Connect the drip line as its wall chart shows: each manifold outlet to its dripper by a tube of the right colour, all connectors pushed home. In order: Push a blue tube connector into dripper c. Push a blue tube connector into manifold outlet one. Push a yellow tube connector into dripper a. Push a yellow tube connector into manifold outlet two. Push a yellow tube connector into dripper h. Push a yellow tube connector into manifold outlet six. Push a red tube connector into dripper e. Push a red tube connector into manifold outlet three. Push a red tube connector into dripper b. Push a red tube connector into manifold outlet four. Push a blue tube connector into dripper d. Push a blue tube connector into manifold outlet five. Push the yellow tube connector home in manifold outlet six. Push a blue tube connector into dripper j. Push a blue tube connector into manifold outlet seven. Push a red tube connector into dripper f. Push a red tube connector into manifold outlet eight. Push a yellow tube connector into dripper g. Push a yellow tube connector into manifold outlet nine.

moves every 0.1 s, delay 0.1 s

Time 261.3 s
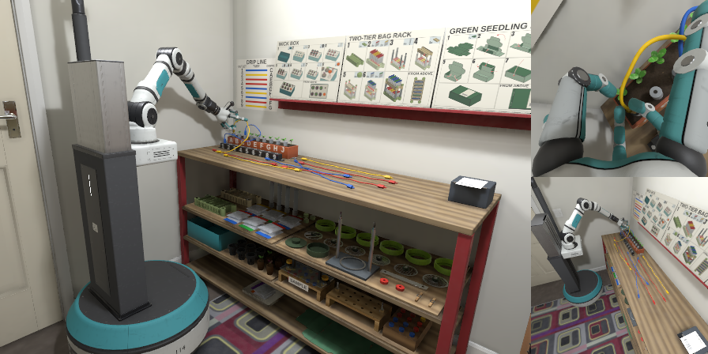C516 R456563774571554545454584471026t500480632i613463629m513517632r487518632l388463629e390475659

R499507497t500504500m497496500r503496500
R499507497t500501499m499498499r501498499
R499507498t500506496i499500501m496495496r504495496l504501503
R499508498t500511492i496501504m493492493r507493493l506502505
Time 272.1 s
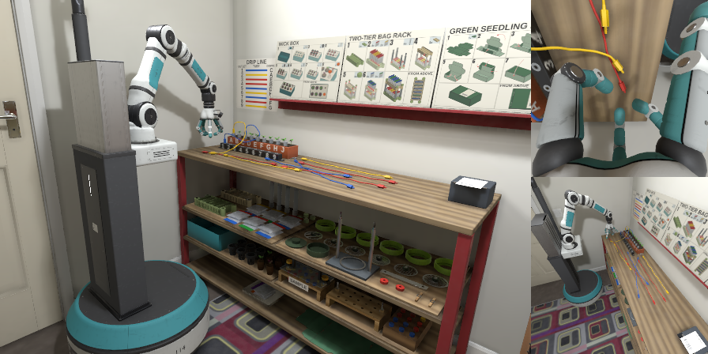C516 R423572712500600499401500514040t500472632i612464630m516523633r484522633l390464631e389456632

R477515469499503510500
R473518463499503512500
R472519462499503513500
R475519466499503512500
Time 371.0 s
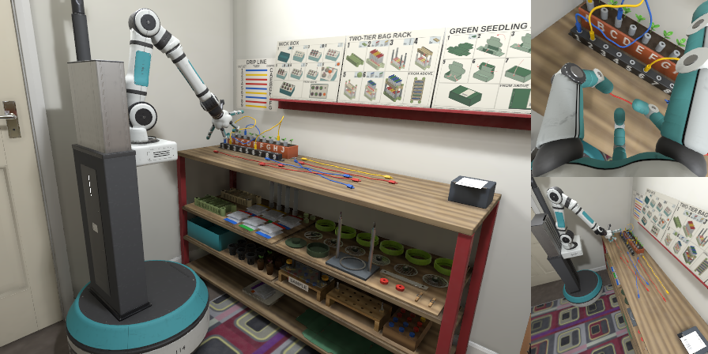C516 R452560692528562574563546438040t500472632i613464629m516523632r484522633l387463629e381447603

R485498503493479484500
R486498504493479484500
R486498504493479484500
R485498504494479485500
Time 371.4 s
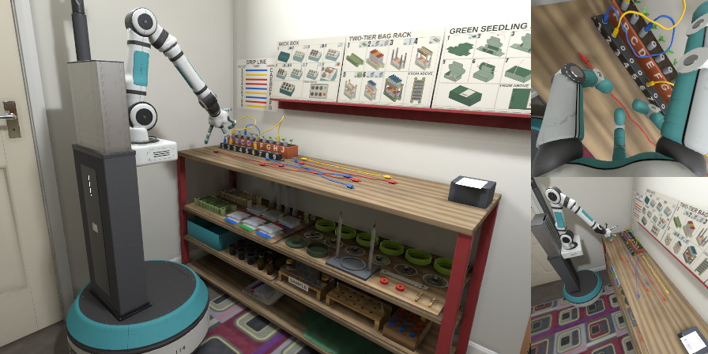C516 R445559695520565574588520458040t500472632i613464629m516523632r484522633l387463629e378447601

R485499504494479485500
R485499505494478485500
R485499505495478485500
R486499505496478485500
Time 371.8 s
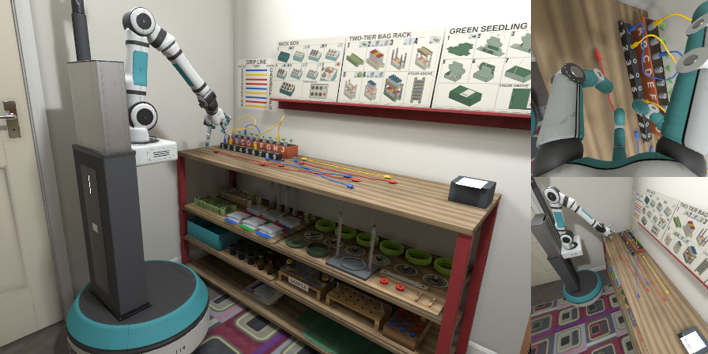C516 R438559697511568572599496489040t500472632i613464629m516523632r484522633l387463629e377447601

R485500505496478486500
R485501506496477486500
R486501506496477486500
R486501505496477486500
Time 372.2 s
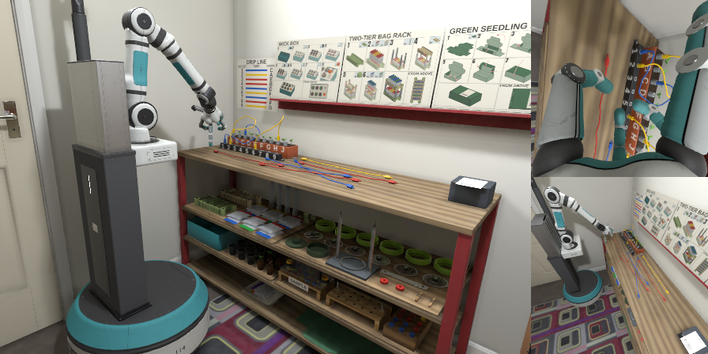C516 R431559701502572570594474524040t500472632i613464629m516523632r484522633l387463629e377447601

R485501505497476487500
R486501505497476488500
R486502506497476488500
R486503506497476488500
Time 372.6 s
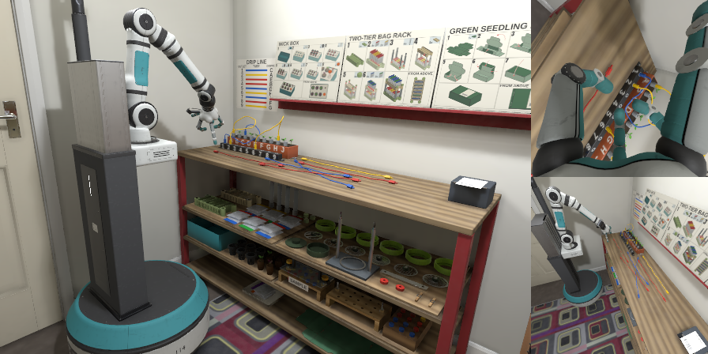C516 R425559704492576565572460556040t500472632i613464629m516523632r484522633l387463629e378447603

R487503506498476488500
R487502505498475489500
R487503505497475490500
R487503505498475490500
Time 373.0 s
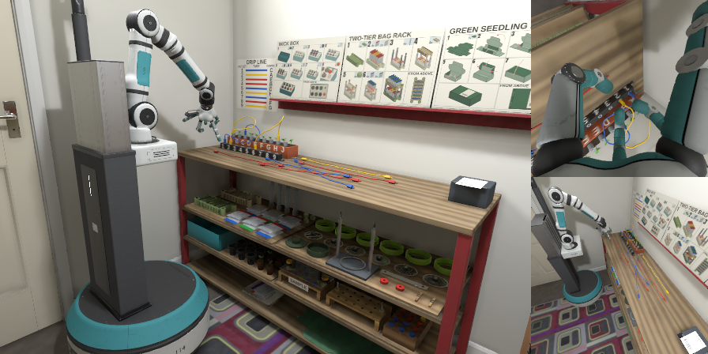C516 R418560707483581556539453579040t500472632i613464629m516523632r484522633l387463629e380447606

R487504506498475490500
R488504505498475491500
R489504505498474491500
R489505505498474491500
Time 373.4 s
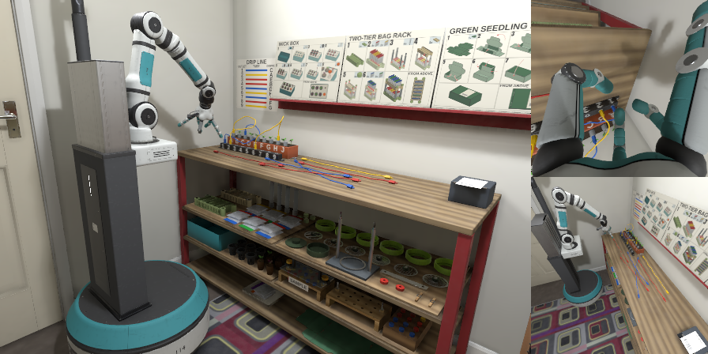C516 R413562710475586545498453588040t500472632i613464629m516523632r484522633l387463629e383448611

R489505505497474492500
R490506505497474492500
R491507505497474493500
R491507504497474493500
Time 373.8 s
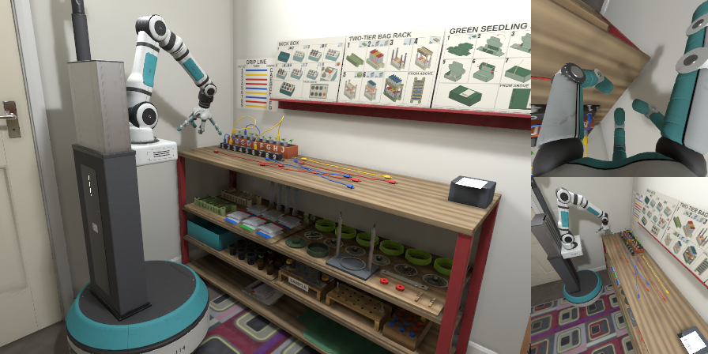C516 R408565712471591530459460582040t500472632i613464629m516523632r484522633l387463629e385450618

R493508503497474493500
R494508503496475494500
R495509502496476494500
R497508501496479495500
